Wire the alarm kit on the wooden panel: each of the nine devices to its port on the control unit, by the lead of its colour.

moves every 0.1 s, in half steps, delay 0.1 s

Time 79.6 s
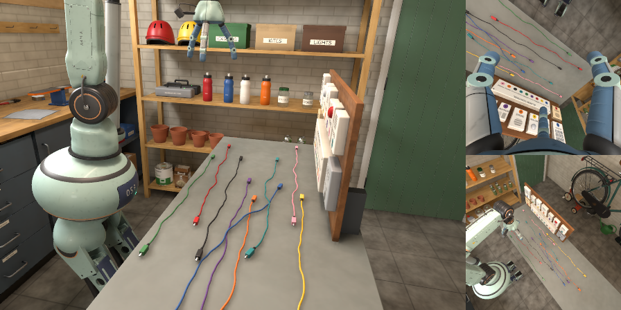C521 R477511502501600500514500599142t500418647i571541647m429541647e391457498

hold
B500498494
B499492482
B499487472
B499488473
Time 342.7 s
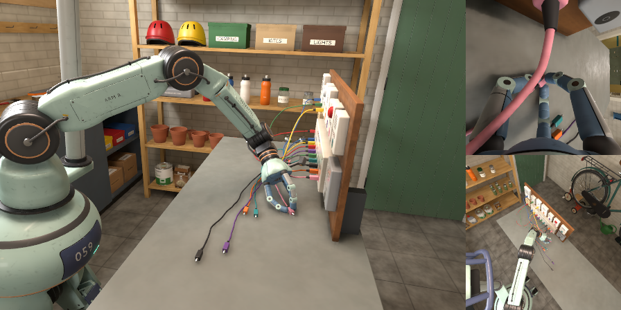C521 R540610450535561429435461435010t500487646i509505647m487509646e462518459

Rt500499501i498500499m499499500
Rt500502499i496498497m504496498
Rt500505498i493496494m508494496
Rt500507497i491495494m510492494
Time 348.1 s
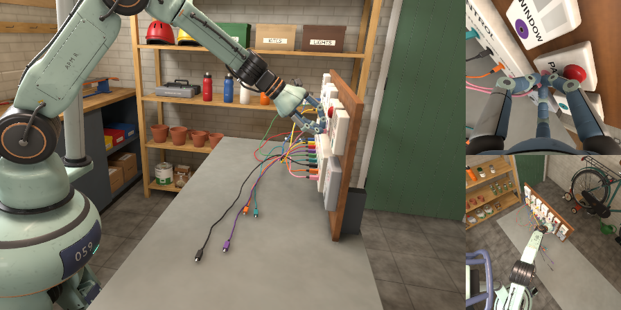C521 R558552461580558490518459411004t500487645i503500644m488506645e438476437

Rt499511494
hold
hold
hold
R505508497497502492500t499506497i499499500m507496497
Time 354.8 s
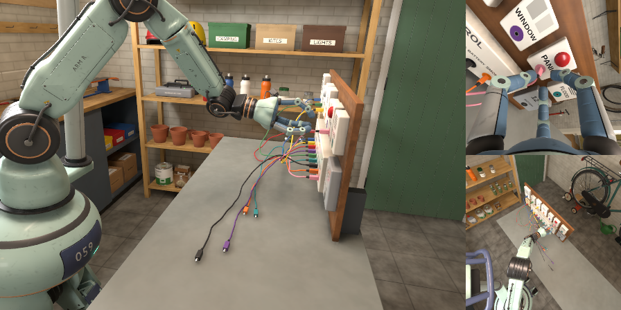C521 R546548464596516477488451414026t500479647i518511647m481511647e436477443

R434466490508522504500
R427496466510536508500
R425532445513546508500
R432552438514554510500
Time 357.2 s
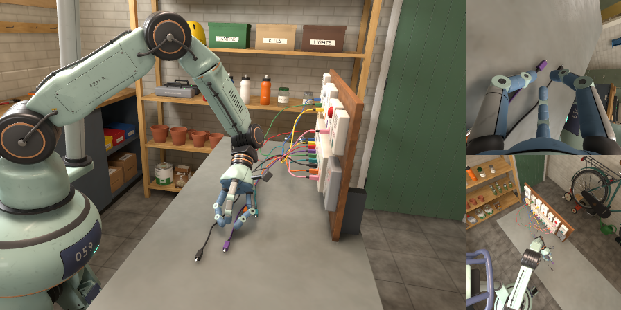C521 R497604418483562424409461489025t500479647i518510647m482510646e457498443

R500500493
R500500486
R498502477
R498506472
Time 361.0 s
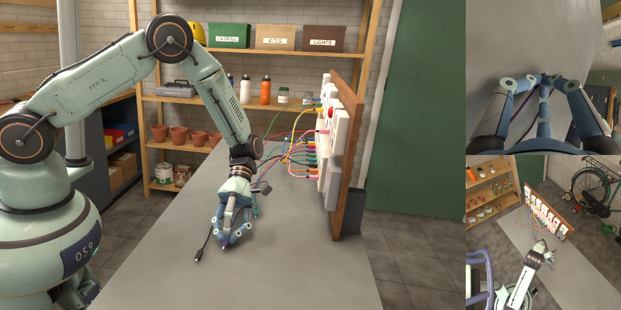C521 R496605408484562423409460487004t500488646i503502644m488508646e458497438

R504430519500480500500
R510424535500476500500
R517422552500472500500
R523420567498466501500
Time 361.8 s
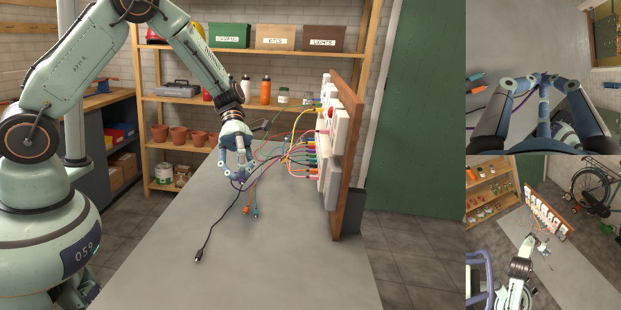C521 R505572433522561424425460446004t500488646i504502645m488508646e437478444

R531440586500456500500t500507497i499499500m507492496
R535440585500456500500t500507496i500499500m506492496
R540444582500456500500m507492495
R546446580501456502500
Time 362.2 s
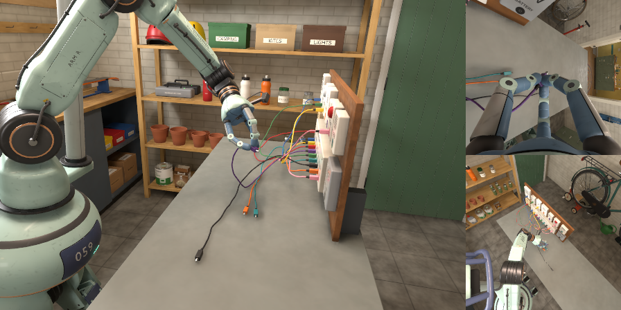C521 R513559452546561435447460425004t500488646i504502645m488508646e429473446

R557450577501456502500t500508496i499499500m508491495
R568454569502454499500t499509495i498499499m508491494
R582464557502456499500t499510495m509490494
R590472552502458499500
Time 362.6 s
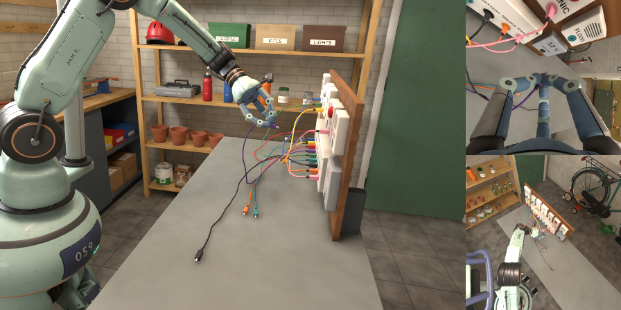C521 R528549469564562454475460412004t500488646i503502645m488508646e429473447

R571476563502462499500
R552478574500464500500t499509495
R547496560500470500500
R554520535502474499500
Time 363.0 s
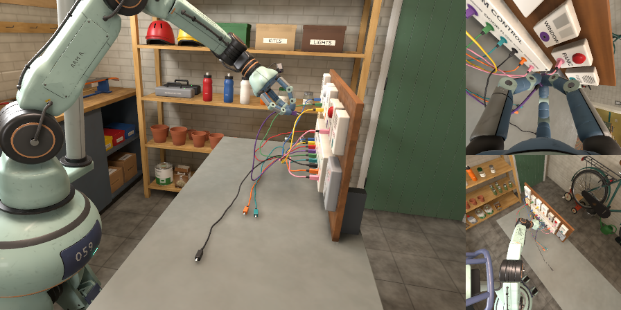C521 R541545483573562472499460408004t500488646i503502645m488508646e432477449

R556532510502480499500
R549534493502486499500
R538528488502492499500
R526520492t499508496i499499499m508490494
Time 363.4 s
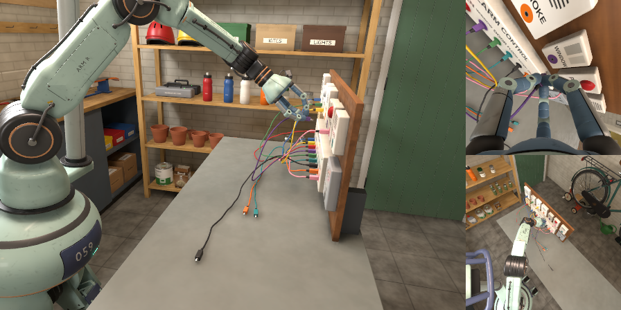C521 R552551484576561480509460409004t500488646i503502645m488508646e438481449

R514510495t500506497i501500500m506492495
R504504499
hold
Rt500507497
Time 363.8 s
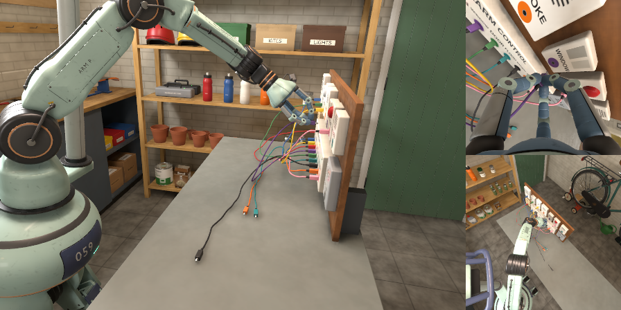C521 R554553483577561481509460409005t500488646i504502645m488508646e440482450

hold
hold
R512502499499500498500
R524502496499498496500
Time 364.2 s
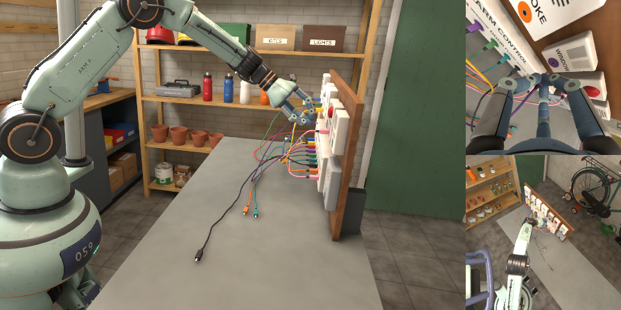C521 R555553483577561481508460409005t500488646i504502645m488508646e440483450

R528504495499498496500
R524502496
R517500496499500498500
R512500496
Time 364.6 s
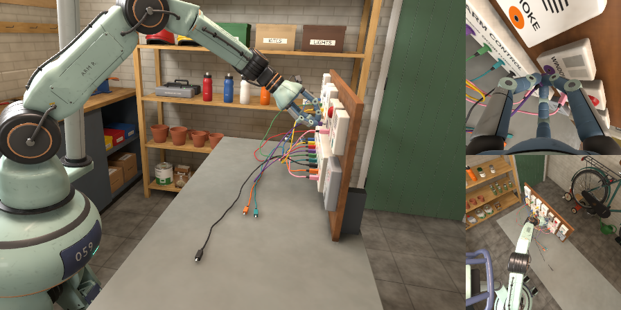C521 R560553482578559481508459409005t500488646i504502645m488508646e443485450

R509500499
R509500499
Rt500509495i498499499m508491495
Ri497498499m509490494
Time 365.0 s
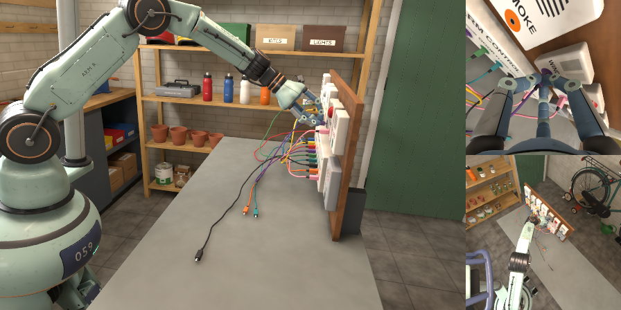C521 R561553482578559481508459409005t500488646i505502645m488508646e444486450

R503502498m510490494
hold
Rt499511495i495497498m511489493
R508504497t499513493i494496496m513488491
R512508496t499513493
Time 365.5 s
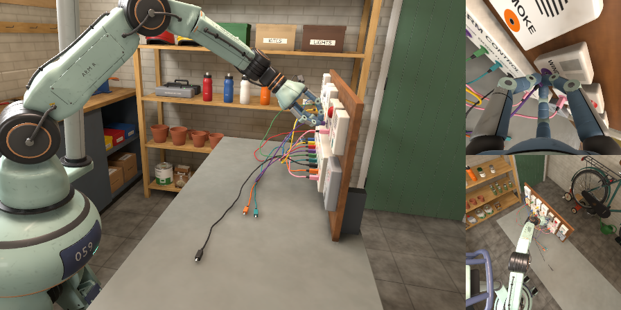C521 R561553482579559481508459409004t500488646i504502645m488507646e444486450

R514508495t499513493
R514510495500500500500t499513493
R514510495
hold
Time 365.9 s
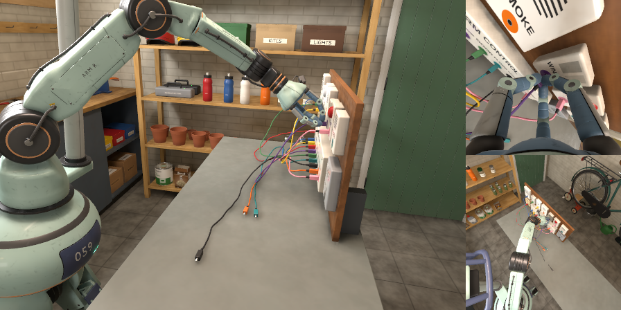C521 R562553482579558481508459409004t500488646i504502644m487507646e445487450

hold
hold
R511508495t499516491i492495496m517487489
R514508495t499516490i492494495m518487488
R514508495t499516490
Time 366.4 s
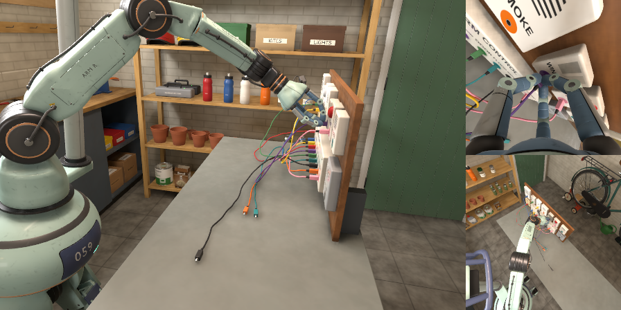C521 R563553482579558481508459409004t500489645i504502644m488507646e445487450

R515510494t499516491
Rt499516492i492494496
Rt499516491i493495496
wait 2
R512510496t499508496i497497498m510493495
R508510497t500500501i500500501m501500500
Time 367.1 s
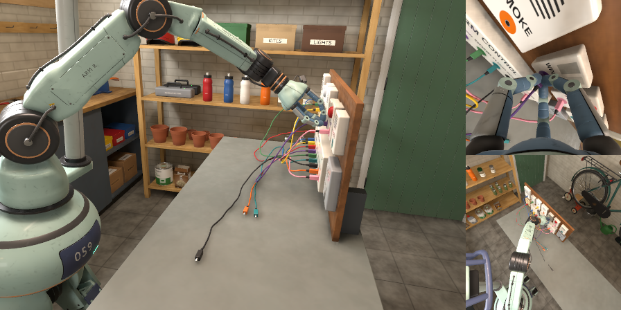C521 R563553482579558481508459409003t500489645i503501644m488507646e445487450

R506510498t500498500i502501500m498501500
R502510499t500496500i504502500m496502500
R494506499t500493500i511507501m493503500
R488498501t500491500i513508501m493503500
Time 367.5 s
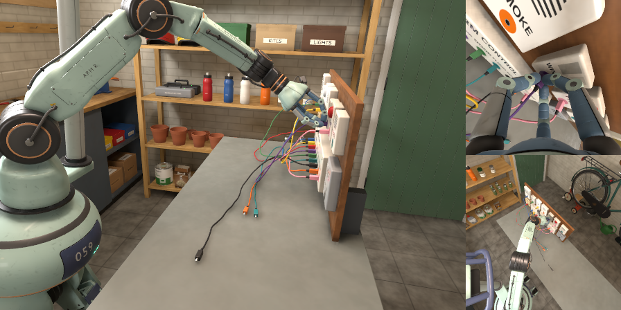C521 R563554482579559481508459409013t500484646i508504644m484510646e445487450

R483484504t500495501i513509502m497501501
R477472506i506504501m500499500
R469462507
R460454509500504500500i499499501m501499500
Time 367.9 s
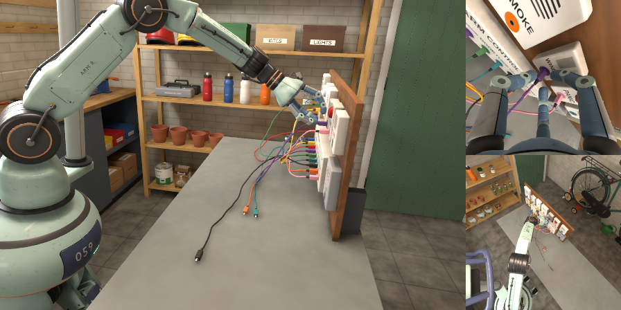C521 R557548483579559481508459409027t500479647i519511646m481510646e440482449

R449450507500520500500
R437456505501538502500
R433480495501550502500
R434504485500558500500
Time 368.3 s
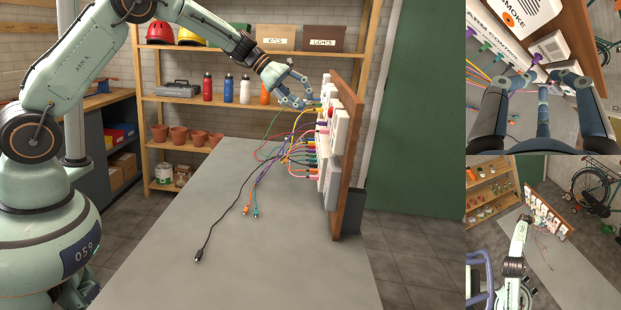C521 R544540483572559464487461409025t500479647i518510647m482510646e435480452

R439520479500560500500
R448530478501560502500
R452534477501562502500
R454536476498562501500
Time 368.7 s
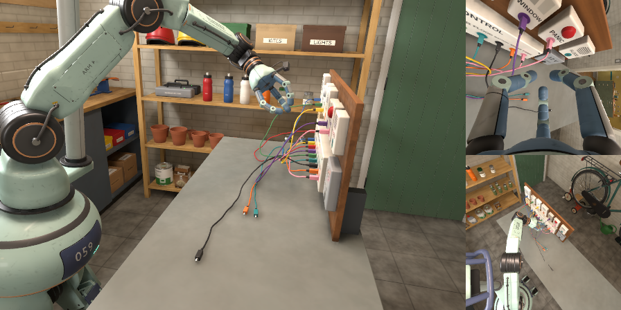C521 R532545477549561437449462423025t500479647i518510647m482510646e439487460

R456540475498562501500
R458542475501562502500
R458546475501562502500
R461550476500560500500
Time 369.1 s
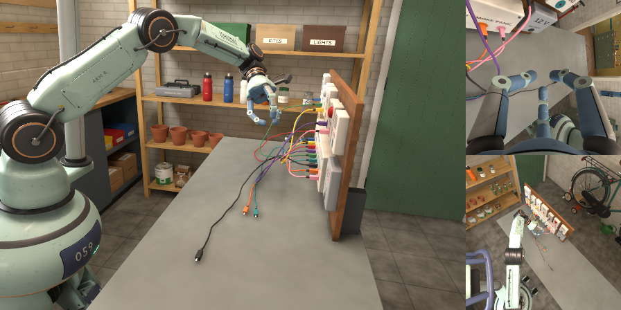C521 R521554471515562423421461453025t500479647i518510647m482510646e447498465

R464562476500560500500
R469574480501556502500
R482584488501538502500
R494584495500520500500
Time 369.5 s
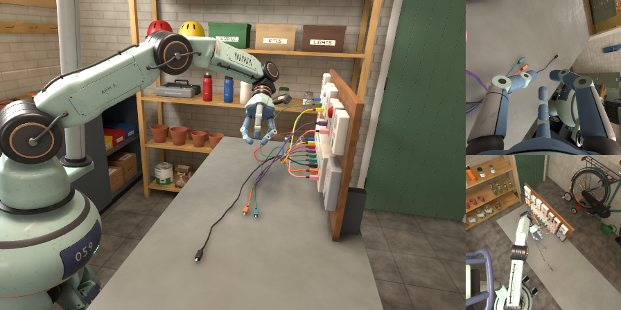C521 R514570467485562423409461486025t500479647i518510647m482510646e455512466

R498578497
R500562500
R500548500
R500536500
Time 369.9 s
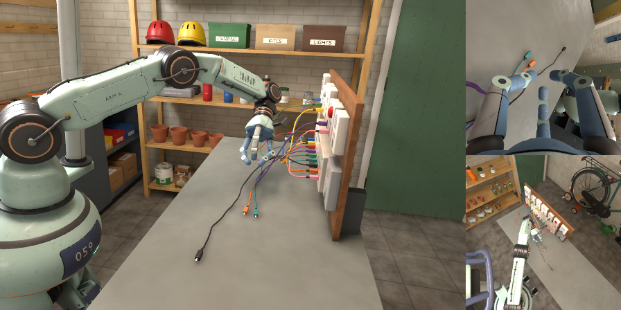C521 R514584467483562423409461489025t500479647i518510647m482510646e458519467

R500518500
hold
hold
hold
hold
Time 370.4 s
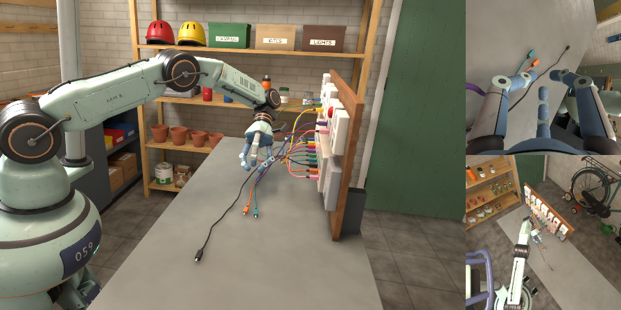C521 R514586467483562424409461489025t500479647i518510647m482510646e458520467

R496498488500498500500
R493498476500494500500
R489498464500490500500
R487498453500486500500
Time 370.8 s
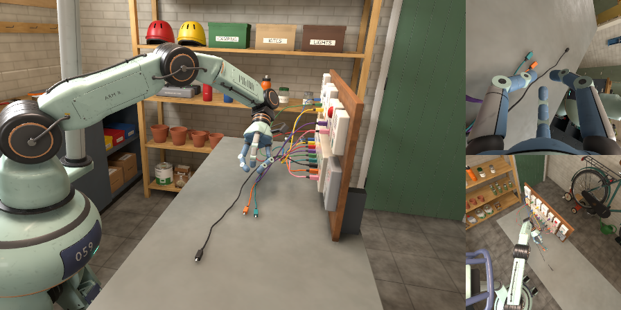C521 R512586462486562423409461485025t500479647i518510647m482510646e457513464

R483500444501482502500
R480508441501478502500
R484534453500474500500
R489562471500470500500
